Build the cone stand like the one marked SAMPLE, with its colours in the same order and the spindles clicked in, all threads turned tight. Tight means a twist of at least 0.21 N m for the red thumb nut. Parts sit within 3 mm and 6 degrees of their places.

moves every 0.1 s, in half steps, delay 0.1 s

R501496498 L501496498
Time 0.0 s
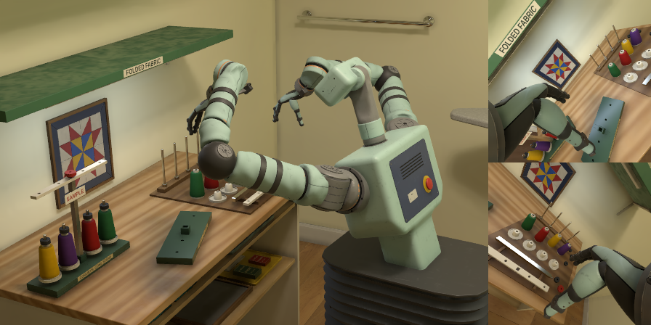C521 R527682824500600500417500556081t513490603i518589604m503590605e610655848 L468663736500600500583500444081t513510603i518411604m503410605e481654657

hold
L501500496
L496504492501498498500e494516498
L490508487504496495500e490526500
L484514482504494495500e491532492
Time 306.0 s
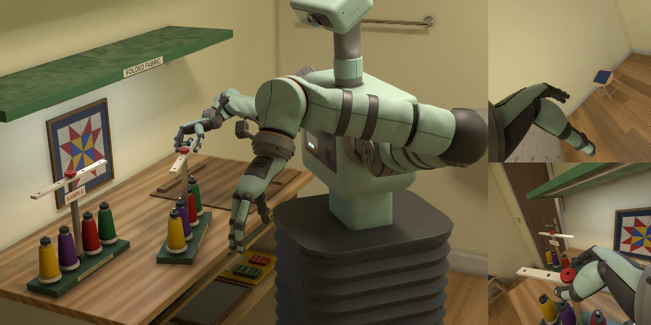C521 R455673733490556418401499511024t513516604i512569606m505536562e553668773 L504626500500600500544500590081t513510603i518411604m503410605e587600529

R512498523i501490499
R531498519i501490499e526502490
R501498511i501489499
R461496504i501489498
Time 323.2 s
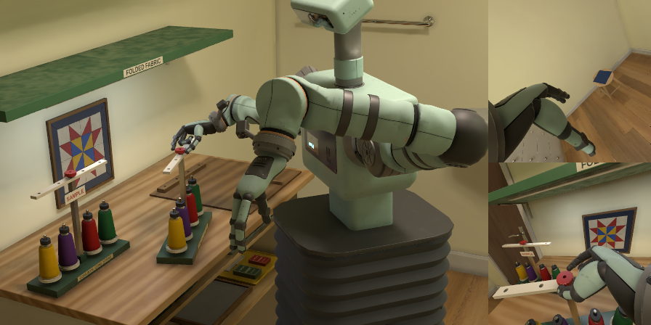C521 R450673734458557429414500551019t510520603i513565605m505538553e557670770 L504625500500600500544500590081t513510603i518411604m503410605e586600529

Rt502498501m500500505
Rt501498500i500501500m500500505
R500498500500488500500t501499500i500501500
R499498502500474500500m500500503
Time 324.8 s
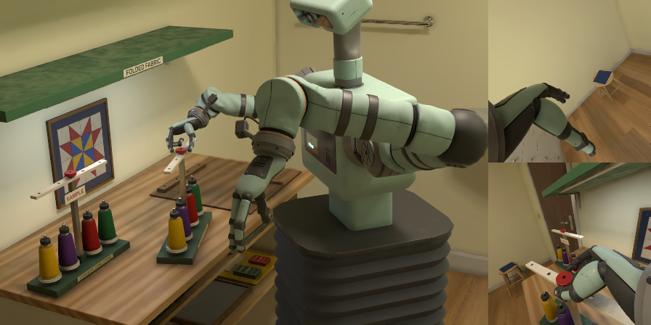C521 R449673734509556417401499489022t512516604i513563605m505537562e541661779 L504625500500600500544500590081t513510603i518411604m503410605e586600529

hold
Rt500502500i500498500
Rt500507500i500493500
Rt500509500i500490500
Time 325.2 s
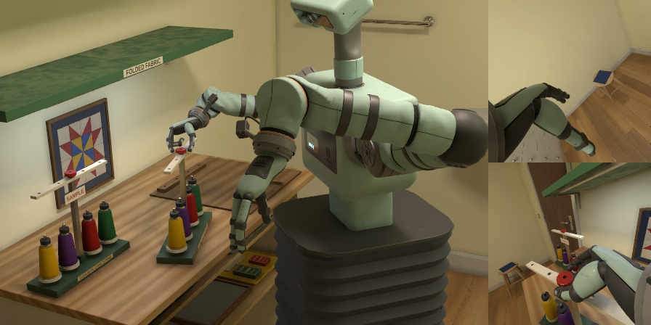C521 R449673734509556417401499489021t512516604i513563605m505537562e541661779 L504625500500600500544500590081t513510603i518411604m503410605e586600529

Rt501512497i501488497m500500499
Rt503528490i504473489m500500497
Rt506542477i508461476
Rt506544474i507459473m500500497
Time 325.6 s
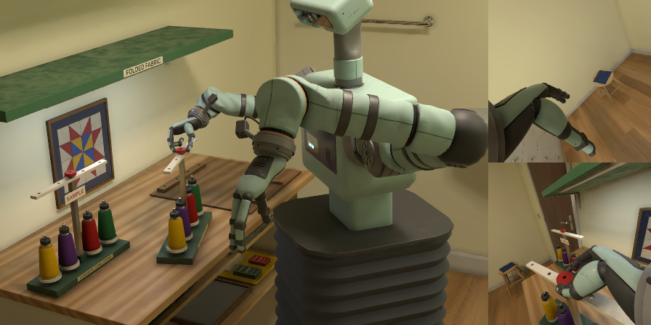C521 R449673734509556418401499489013t513521604i514557605m506537561e541661779 L504625500500600500544500590081t513510603i518411604m503410605e586600529

Ri506458472m500500497
Rt507543474
Ri508457472m500500497
Rt507541475
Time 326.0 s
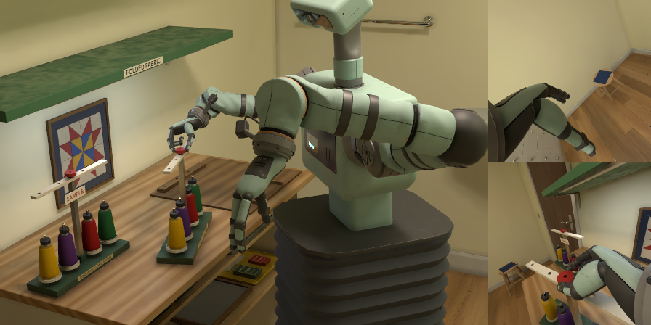C521 R449673734509556418401500489011t512525604i513559605m506537557e541661779 L504625500500600500544500590081t513510603i518411604m503410605e586600529

hold
R503496500501512498500m500500498
R506496499501526498500
R507498501500532500500
R507498501500532503500m500501498
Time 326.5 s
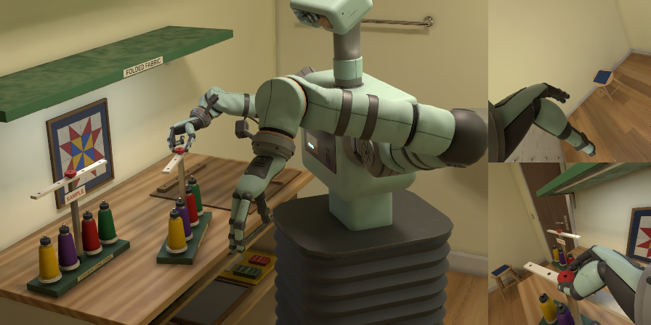C521 R449673734501556417400500499011t511525603i513559605m506537554e544660779 L504625500500600500544500590081t513510603i518411604m503410605e586600529

R504498501502532501500
R502498501500534500500t510539476i508455471
R502498501499534502500e530500491
R502498501499532502500
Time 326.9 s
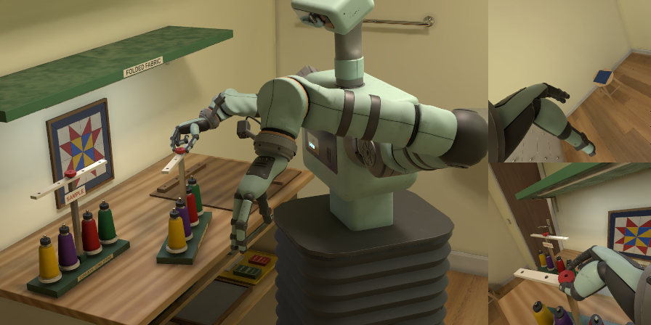C521 R450673734482557420403500522011t509526603i514560605m506538553e552658779 L504625500500600500544500590081t513510603i518411604m503410605e586600529

R502498501499520502500
hold
hold
Rt509531485i505462481
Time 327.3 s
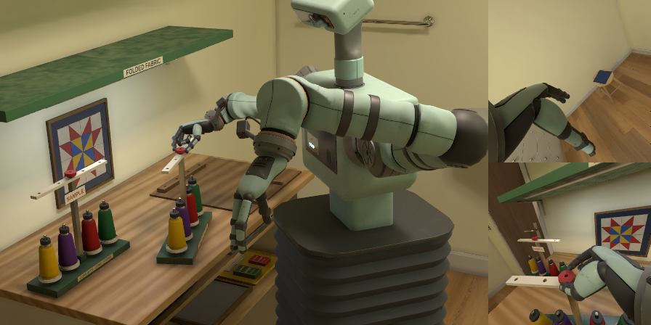C521 R450673733470556423407500536010t509526603i514560605m506538552e556659777 L504625500500600500544500590081t513510603i518411604m503410605e586600529

Rt503511497i501486497
Rt500499500i500501500
Rt500499500i500501500
Rt500499500i500502500
Rt500499500i500502500
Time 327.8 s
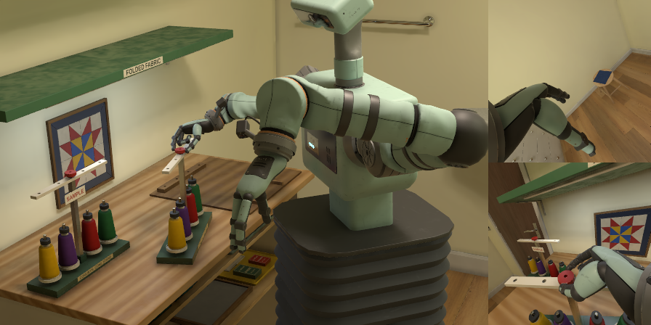C521 R450673734470556423407500536014t508524603i514563606m506538552e556659777 L504625500500600500544500590081t513510603i518411604m503410605e586600529

Rt500498500i500502500
hold
hold
Ri500499500
Ri500497500
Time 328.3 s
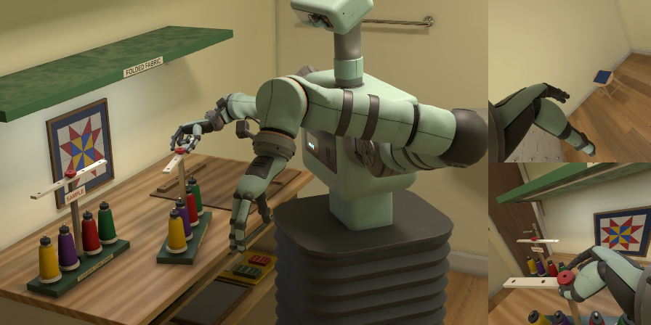C521 R450673734470556423407500537017t508522603i514565606m506538552e556660777 L504625500500600500544500590081t513510603i518411604m503410605e586600529

hold
hold
hold
R497498500t505499502i499497500m500499510
R496498502t505501502i499491500
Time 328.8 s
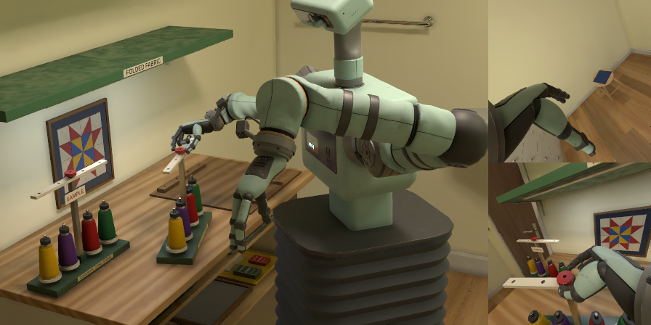C521 R450673734470556423407500537016t508521603i514562606m506538553e556660777 L504625500500600500544500590081t513510603i518411604m503410605e586600529

Rt503503501i499494499
R499498502t501501500i500497499
Rt501506498i501495498m500500499
Rt501508498i501493498m500500497
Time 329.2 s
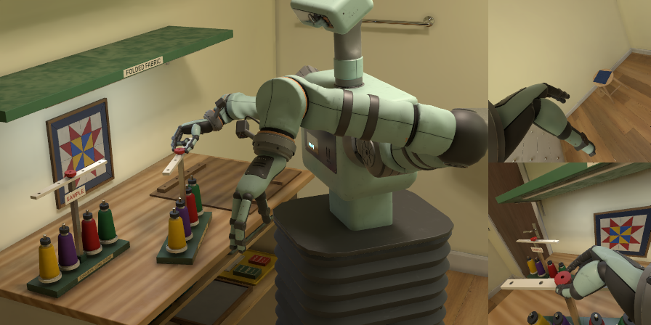C521 R449673734470556423407500536014t512521604i513558605m506537561e555660777 L504625500500600500544500590081t513510603i518411604m503410605e586600529

hold
Rm500500497
R500498500500498500500m500500497
R500498500500488500500
R499498502500480500500t500506499i500495499
R499496502500486500500t500502500i500498500m500500501
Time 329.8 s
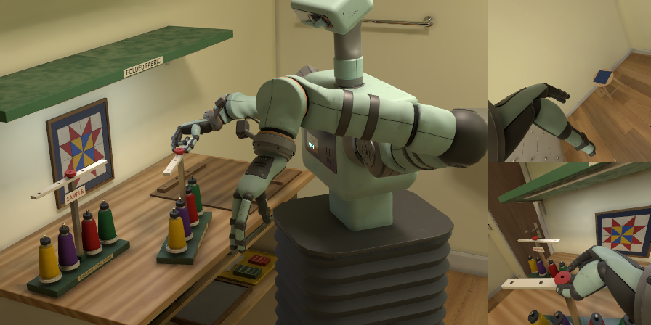C521 R449673734473556422406500533014t512521604i513558605m506537557e555659778 L504625500500600500544500590081t513510603i518411604m503410605e586600529

Rt500499500i500501500
R500498500t500499500i500501500
Rt500498500i500502500
Rt500498500i500503500
Rt500495500i500505500m500500501
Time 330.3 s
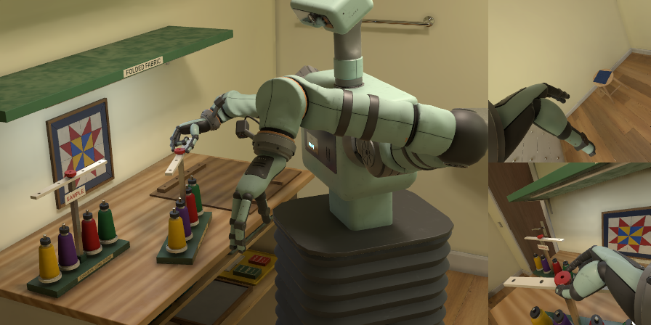C521 R449673734478556420404500527017t512519605i513560605m506537558e553658779 L504625500500600500544500590081t513510603i518411604m503410605e586600529

Rt501496500m500500503
Rt501497500
Rm500500503
hold
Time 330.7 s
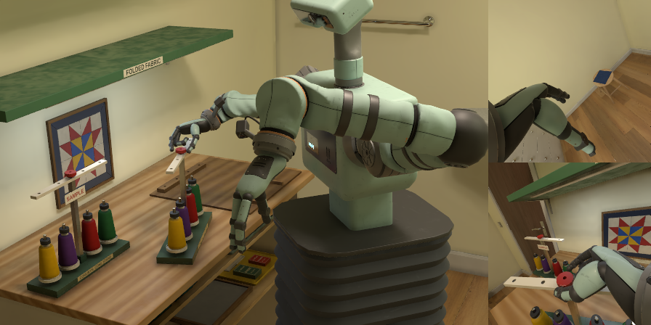C521 R449673734478556420404500527023t512515605i513564605m506537560e553658779 L504625500500600500544500590081t513510603i518411604m503410605e586600529

hold
hold
R512470517500498500500t500497500i500502500
R526444531500494500500t500492500i500508500
R554444515500482500500t500489500i500511500
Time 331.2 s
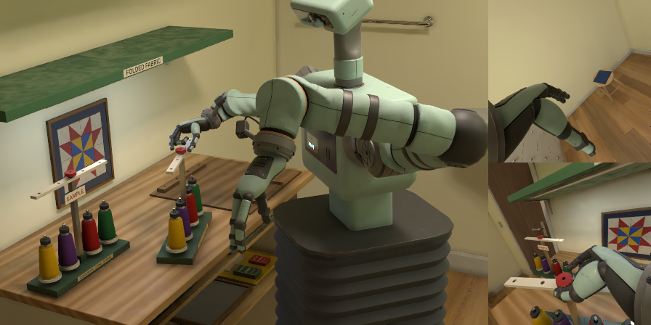C521 R450671735478556420404500527025t512514605i513565605m506537562e554656779 L504625500500600500544500590081t513510603i518411604m503410605e586600529

R580456493500470500500
R587484480499466502500i500504500
R583516480499466502500
R573538482498466499500
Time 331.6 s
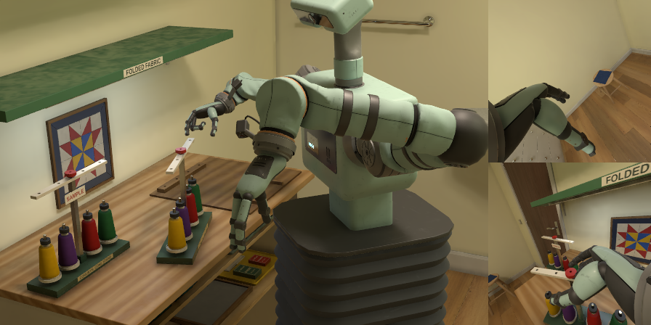C521 R466663736492557418400499509040t512504605i513575605m506537562e564652778 L504625500500600500544500590081t513510603i518411604m503410605e586600529

R564544485498468499500
R546538491500476500500
R528526494501484498500
R514512496
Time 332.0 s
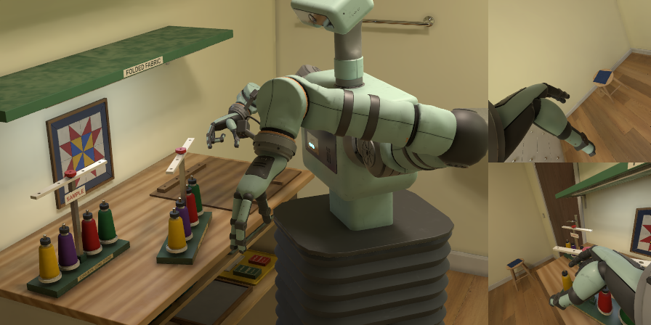C521 R480671732510556418401499488041t512503605i513576605m506537562e571657772 L504625500500600500544500590081t513510603i518411604m503410605e586600529

R504502498500496500500
hold
hold
hold
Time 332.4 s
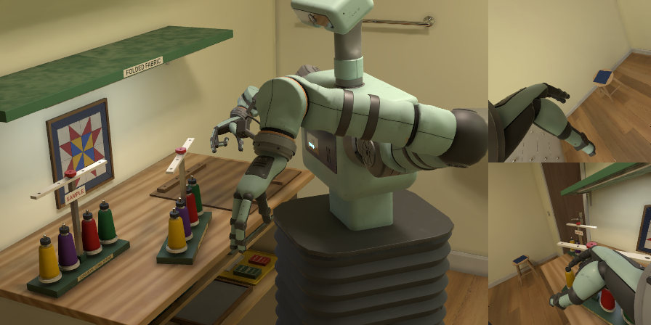C521 R482673732513556418401499483041t512503605i513576605m506537562e571657772 L504625500500600500544500590081t513510603i518411604m503410605e586600529

hold
hold
R499500502
hold
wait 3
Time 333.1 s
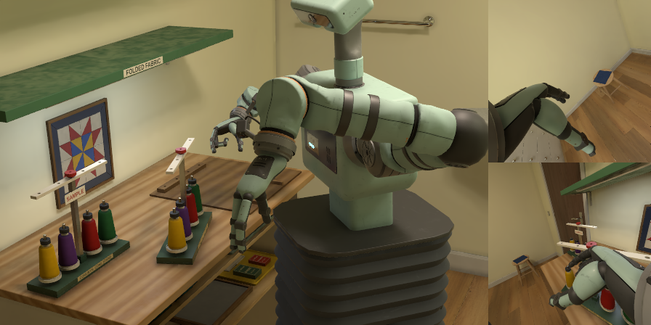C521 R482673732513556418401499483041t512503605i513576605m506537562e571657772 L504625500500600500544500590081t513510603i518411604m503410605e586600529

hold
hold
hold
hold
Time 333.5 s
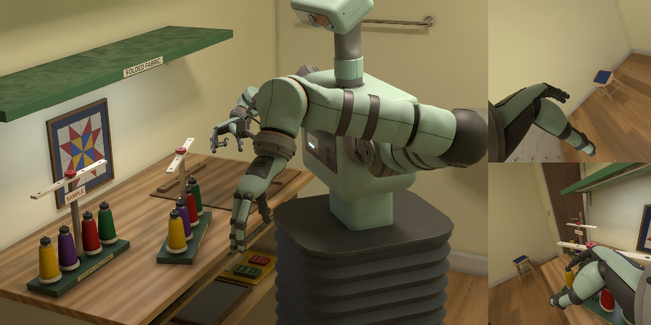C521 R482673732513556418401499483041t512503605i513576605m506537562e571657772 L504625500500600500544500590081t513510603i518411604m503410605e586600529

hold
hold
hold
hold
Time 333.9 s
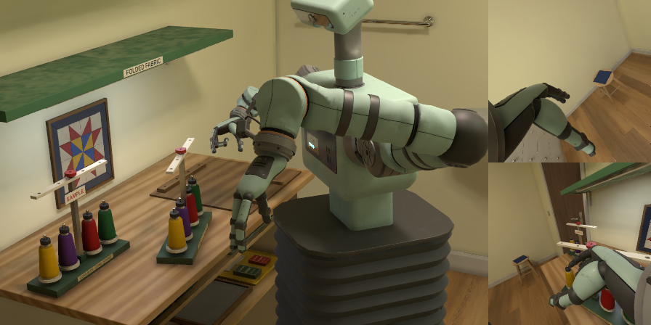C521 R482673732513556418401499483041t512503605i513576605m506537562e571657772 L504625500500600500544500590081t513510603i518411604m503410605e586600529

done
